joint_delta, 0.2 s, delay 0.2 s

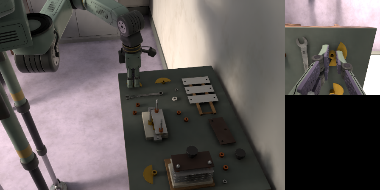R joints -70 94 82 141 81 92 -58, 529 -6 803, 0 0 -100, 24 97 0, 13. Torso joints 584. Base. Camera 260 -808 1528, 26 68 -69, 93 -36 -1

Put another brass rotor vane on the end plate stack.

R502496488500493510500496 B500500500
